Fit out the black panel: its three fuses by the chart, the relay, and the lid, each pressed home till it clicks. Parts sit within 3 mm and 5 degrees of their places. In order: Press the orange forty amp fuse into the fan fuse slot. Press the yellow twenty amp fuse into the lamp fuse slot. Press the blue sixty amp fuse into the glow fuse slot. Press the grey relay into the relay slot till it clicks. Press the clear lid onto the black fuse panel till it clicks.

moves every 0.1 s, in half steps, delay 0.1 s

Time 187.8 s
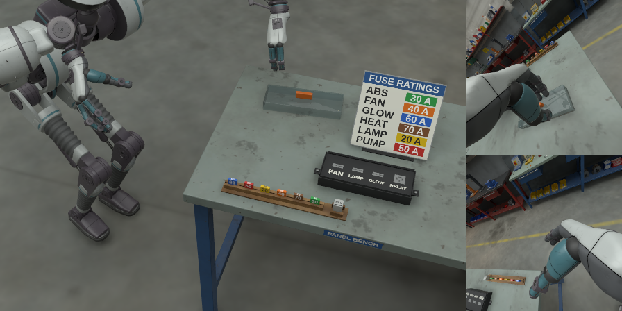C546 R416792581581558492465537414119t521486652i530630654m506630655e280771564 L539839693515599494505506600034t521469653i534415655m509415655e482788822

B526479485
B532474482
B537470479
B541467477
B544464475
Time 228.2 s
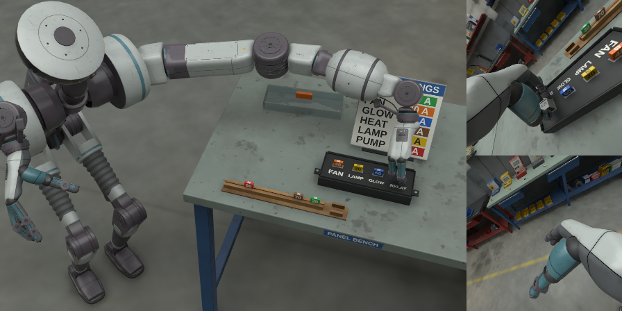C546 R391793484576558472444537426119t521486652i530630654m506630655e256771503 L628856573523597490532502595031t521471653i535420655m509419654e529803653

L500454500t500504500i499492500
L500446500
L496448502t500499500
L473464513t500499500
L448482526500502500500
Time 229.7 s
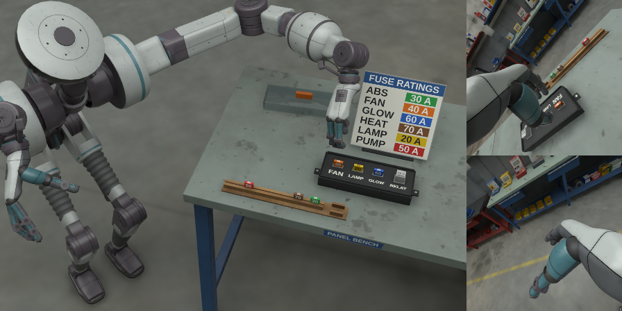C546 R391793484576558472445537426119t521486652i530630654m506630655e256771503 L580836596521597487540503592046t521476653i534409654m509409654e515802710

L401494546500506503500
L401498546500506503500
L400504545499506504500
L402512545499506504500
L420518538499506504500
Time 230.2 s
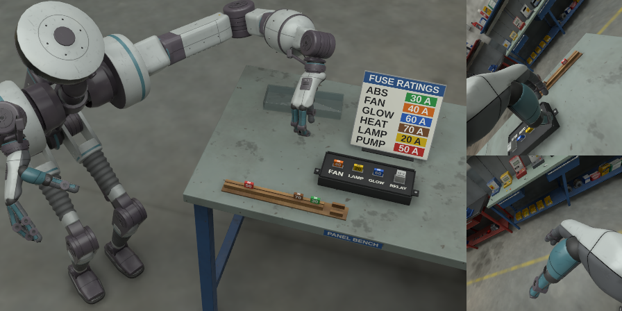C546 R391793484576558472445537426119t521486652i530630654m506630655e256771503 L554836608520597486544504590046t521476653i534409654m509409654e505818728

L443518527
L469512515500504503500
L489504504
hold
hold
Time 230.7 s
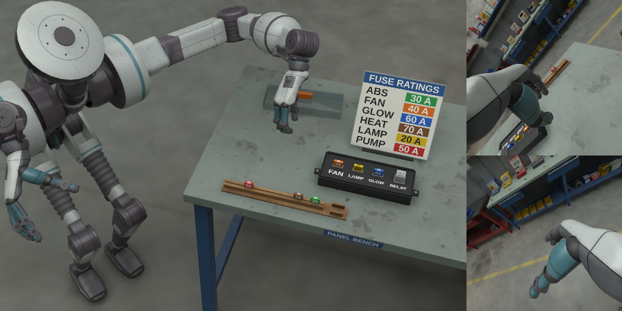C546 R391793484576558472444537426119t521486652i530630654m506630655e256771503 L544839613518597485547505588046t521476653i534409654m509409654e499827734

B500501501
B501504507
B503511518
B505519531
B507527542
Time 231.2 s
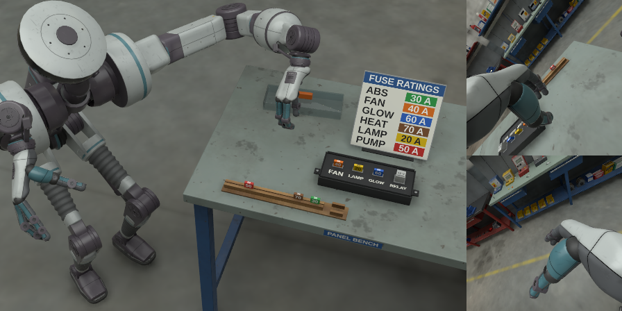C546 R398793486578558475447538424119t521486652i530630654m506630655e261771501 L547838621519597486544505590046t521476653i534409654m509409654e499827738

L506506505 B509531550
B509532552
B508531550
B507527543
B506520533
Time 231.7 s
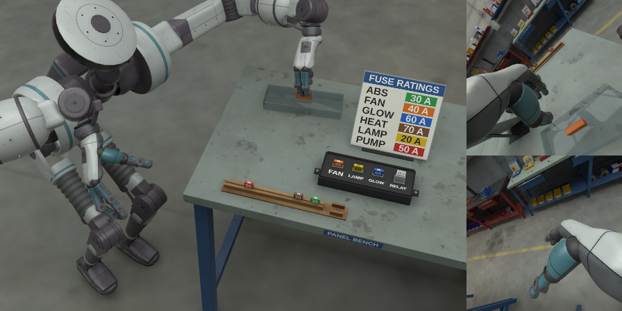C546 R440793505580558489461537416119t521486652i530630654m506630655e300771495 L563839663520597489528505596046t521476653i534409654m509409654e494827769

B503512520
hold
hold
hold
hold
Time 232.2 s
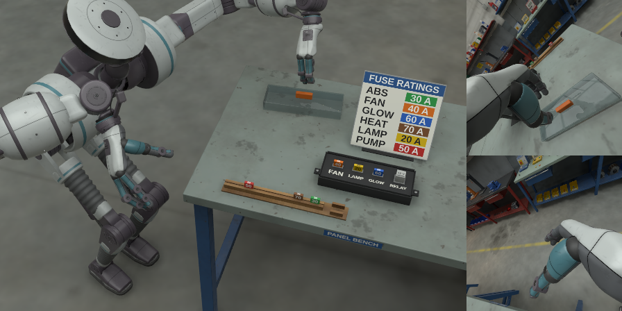C546 R450793511581558493465537414119t521486652i530630654m506630655e315770494 L565839675521597490523505597046t521476653i534409654m509409654e490827781

hold
hold
hold
hold
hold
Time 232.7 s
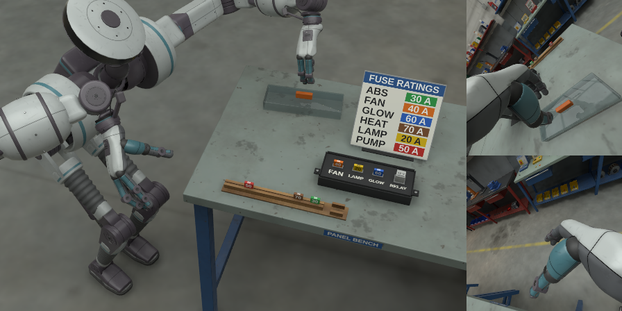C546 R450793511581558493465537414119t521486652i530630654m506630655e315771494 L565839676521597490523505597046t521476653i534409654m509409654e490827780

hold
L496526499m500501500
L488550499t500496500i500504500m500504500
L486564499
L487562498t500496500i500504500m500504500
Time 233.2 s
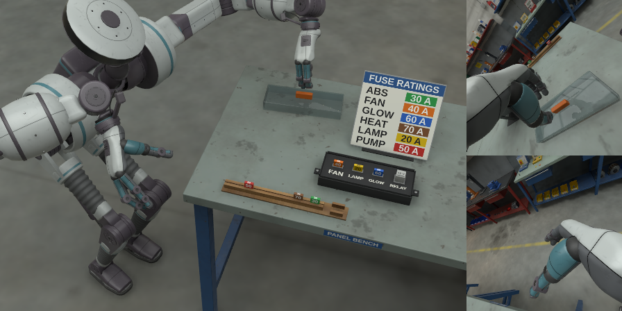C546 R450793511581558493466537414119t521486652i530630654m506630655e315771494 L563846675521597490523505597042t521474653i534411654m509411654e489829781

L491556498t500496500i500504500m500504500
L493548500i500504500m500504500
L496534499t500497500i500504500m500504500
L497520500t500497500i500504500m500504500
L500508500t500496500i500504500m500504500
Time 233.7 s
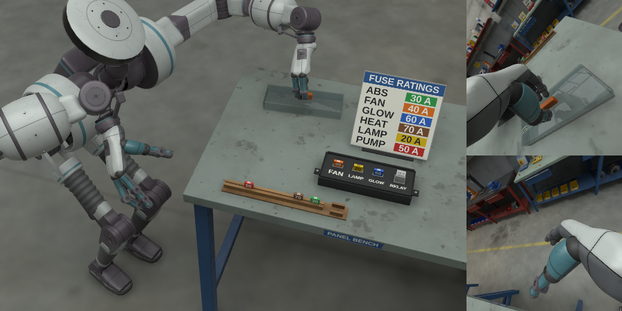C546 R450793511581558493465537414119t521486652i530630654m506630655e315771494 L561858675521597490523505597031t522469653i534417654m509417654e484834783

Lt500496500i500504500m500504500
Lt500496500i500504500m500504500
Lt500496500i500504500m500504500
Lt499496500i500504500m500504500
Lt499496500i500504500m500505500
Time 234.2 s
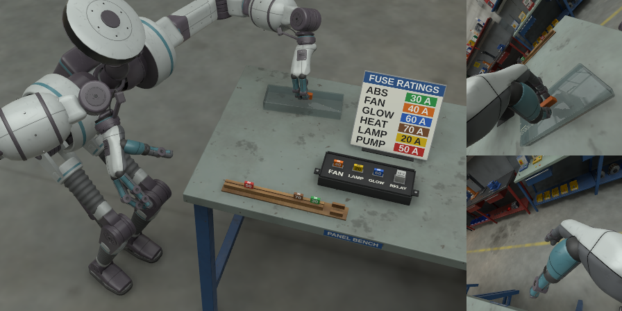C546 R450793511581558493466537414119t521486652i530630654m506630655e315771494 L562859675521597490523505597019t522463653i534424654m509424654e484835783

Lt500496500i500505500m500505500
Lt500496500i500505500m500505500
Lt500499500i500505500m501500500
L501500498t500496499i499501499m500502499
Lt501487496i499504498m499505497
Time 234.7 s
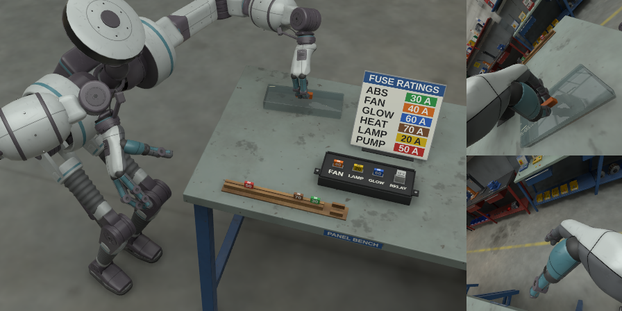C546 R450793511581558493466537414119t521486652i530630654m506630655e315771494 L562858675521597490523505597012t521460654i534429655m509428655e484835783

Lt502480493i498508496m499509496
Lt502480493i498509497m499509496
Lt502480494i498510497m499510496
L498494499t502481494
L500486500
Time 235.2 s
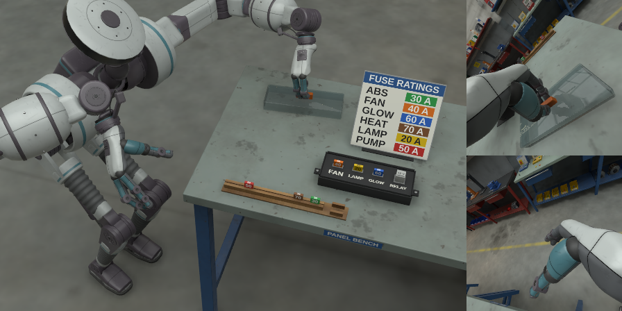C546 R450793511581558493465537414119t521486652i530630654m506630655e315771494 L562859675521597490523505597009t521458653i533429655m508429654e484835783

L500472500m500509496
L498456499
L495438486
L491422466
L485426439500502500500
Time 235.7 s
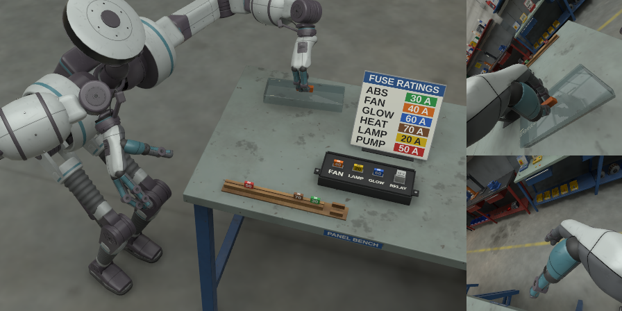C546 R450793511581558493465537414119t521486652i530630654m506630655e315771494 L561848673521597490523505597009t521458653i533429655m509429654e487832782

L479448415
L475474399500502500500
L471490394500504500500
L474498394
L480500393
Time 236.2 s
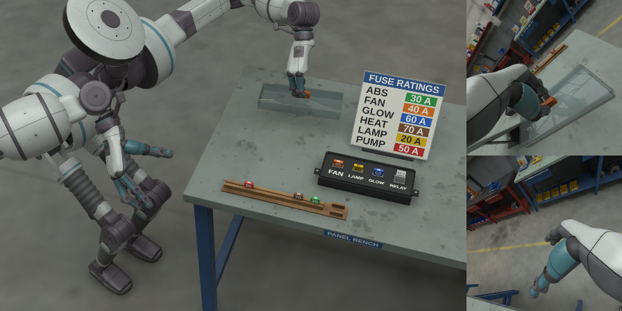C546 R450793511581558493465537414119t521486652i530630654m506630655e315771494 L555838649520597490525504597009t521458653i533429655m509429654e499817775

L497500393497504500500e556430444
L517500393
L539504400497504500500
L561502411
L574502420498502499500
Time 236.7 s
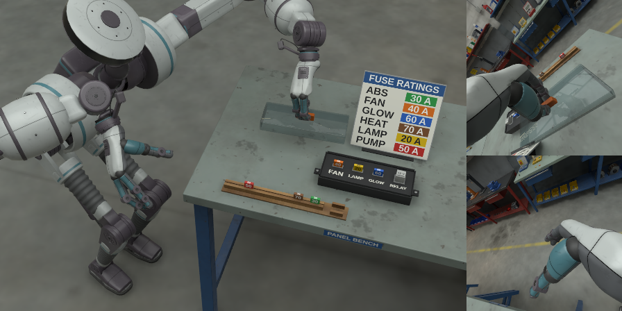C546 R450793511581558493465537414119t521486652i530630654m506630655e315771494 L558838622519598490527505596009t521458653i533429655m509429654e514797758

L582500426498502499500
L585500429498502499500e550474412
L585500429498502499500
L586502427498502499500
L588502428500502497500
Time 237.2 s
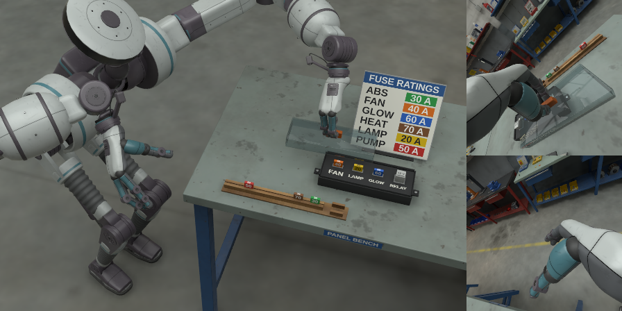C546 R450793511581558493465537414119t521486652i530630654m506630655e315771494 L579838602519598489529505595009t521458653i533429655m509429654e527786735

L587502430500502497500
L587502430500502497500
L576502437
L561504451
L544504468498500499500
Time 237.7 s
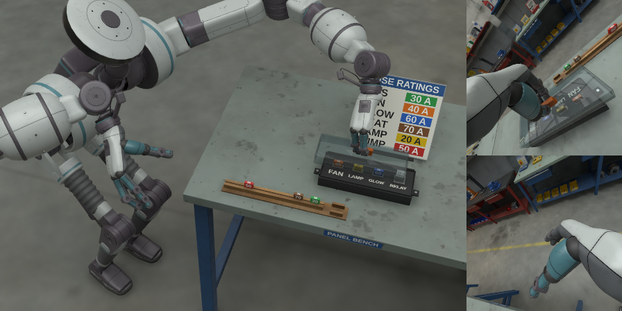C546 R450793511581558493465537414119t521486652i530630654m506630655e315771494 L599839584519598489531505595009t521458653i533429655m509429654e537784708

L526504482
L513504492500500497500
L505502496
hold
hold
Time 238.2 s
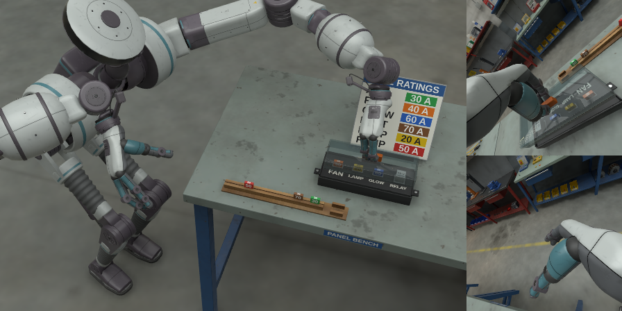C546 R450793511581558493465537414119t521486652i530630654m506630655e315771494 L604840580520597488532505595009t521458653i533429655m509429654e539786700

hold
L498508503499500502500
L495518504498502503500
L496526502
L497524500
L500520500
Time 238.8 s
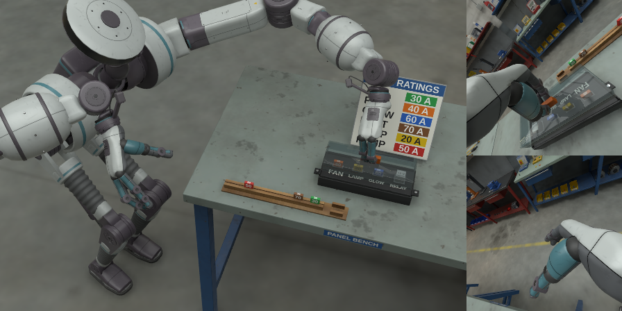C546 R450793511581558493466537414119t521486652i530630654m506630655e315771494 L604843580518597487532506594009t521458653i533429655m509429654e539788701

L500516500
L500514500
L497512500
L499508502
hold
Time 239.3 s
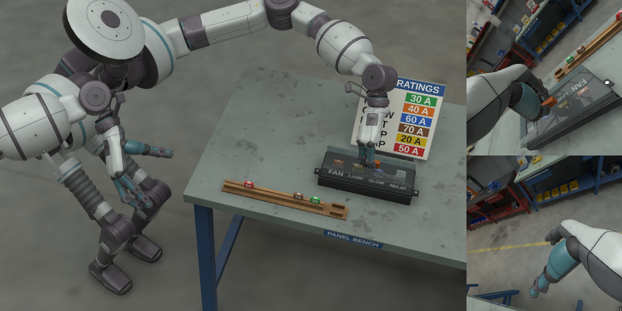C546 R450793511581558493465537414119t521486652i530630654m506630655e315771494 L604848580518597487532506594009t521458653i533429655m509429654e540790701

L500500500
hold
L500502500t502477492i498512495m499511495
L501512498t503467487i497517493m498515493
L503522500t503466486m498516492
L506532499t504465485i497518493m499516492
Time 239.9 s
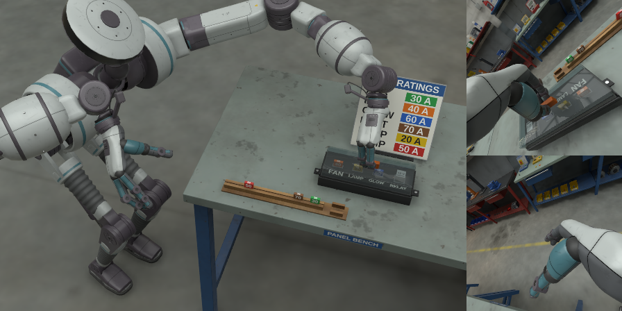C546 R450792511581558493466537414119t521486652i530630654m506630655e315771494 L604848580519597487532507594008t521458653i533430654m508429654e540790701

L507540498
L507544498
L507546498
hold
L507544498
L506530499
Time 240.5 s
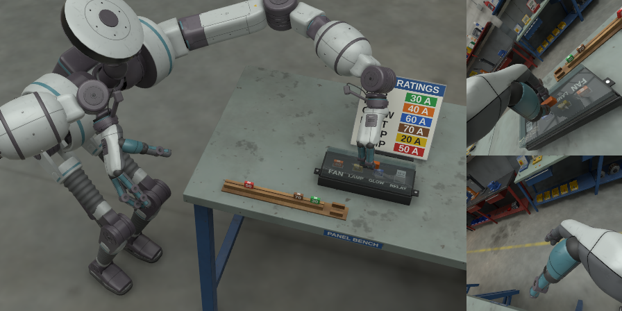C546 R449792512581558493466537414119t521486652i530630654m506630655e315771494 L604849580519597486532507595007t521457652i533430654m510430654e540791701

L502514501
L500504500
L499496502
L499494502
hold
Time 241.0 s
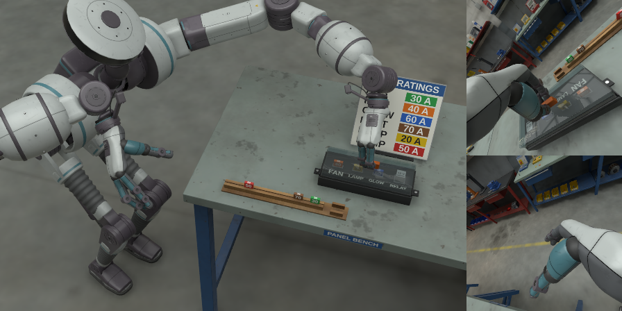C546 R450793511581558493465537414119t521486652i530630654m506630655e315771494 L604848580518597487532506595008t521457653i534429655m510429654e540790701

hold
L497500500t502481494i498509497m498509496
L497502500t500501500i500501500m500501500
Li500499500m500499500
hold
Lt500500499i500499500m500499500
L502498501i500499500m500499500
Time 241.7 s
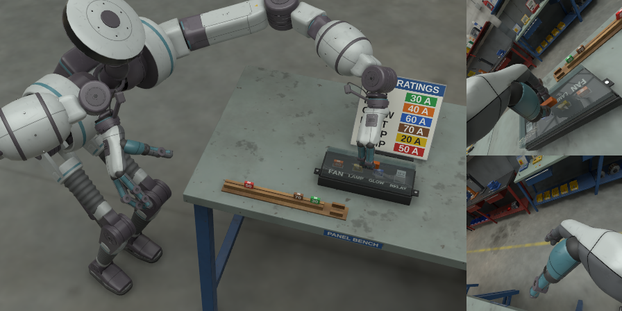C546 R450793511581558493466537414119t521486652i530630654m506630655e315771494 L604848580518597487532507594012t521460653i534428655m510428655e540790702

L500492500t501504500i500495500m500495500
L500486500t501508500i500490499m500490499
L499470502t500510500i500488499m499488499
L498454503t500510501i500489500m499489500
L486438505496500492500t500510501i500490501m499490501
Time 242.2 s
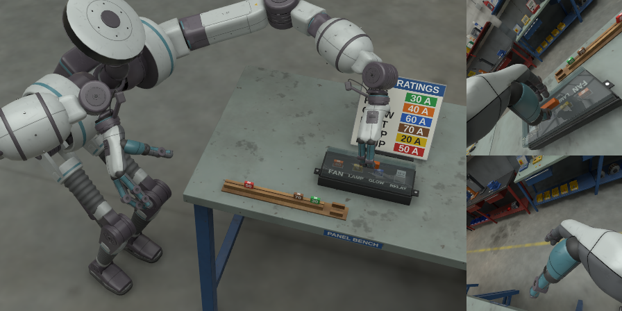C546 R450793511581558493466537414119t521486652i530630654m506630655e315771494 L604844580518597487532507594032t521468652i534416654m510416654e540789702

L473430513491500481500t500511500i500490500m500490500
L458434523487500478500t500511500i500489500m500489500
L445442531487500478500t500512500i500489500m500489500
L437456535488500479500i500492500m500492500
L434462536488500479500t500504500
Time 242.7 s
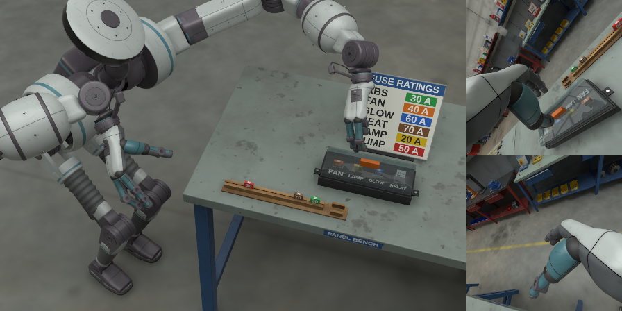C546 R450793511581558493466537414119t521486652i530630654m506630655e315771494 L594827585534592479533509594065t521485653i534400655m509400654e534782716

L443472530
L459478522497502498500
L480488510
hold
hold
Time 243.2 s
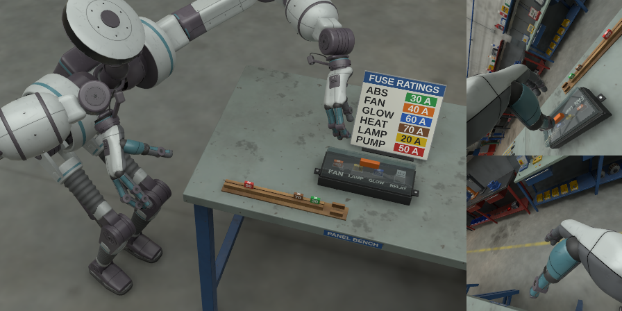C546 R450793511581558493466537414119t521486652i530630654m506630655e315771494 L584821591541588474534511593070t521487653i534397655m509397654e528782732

L500502500500500500500
hold
hold
hold
hold
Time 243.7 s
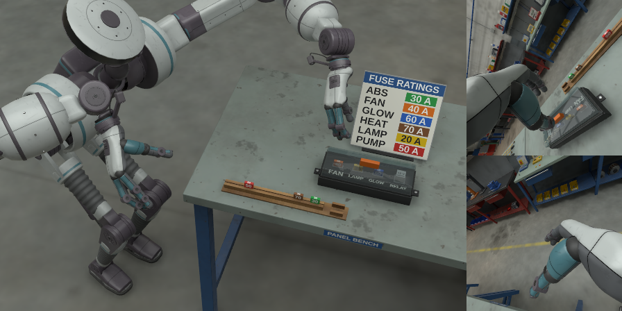C546 R450793511581558493466537414119t521486652i530630654m506630655e315771494 L584822591541588474534511593070t521487653i534397655m509397654e528782732

hold
hold
hold
hold
hold
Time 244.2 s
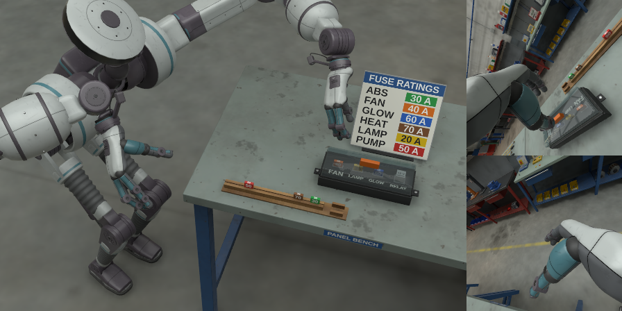C546 R450793511581558493466537414119t521486652i530630654m506630655e315771494 L584822591541588474534511593070t521487653i534397655m509397654e528782732

done
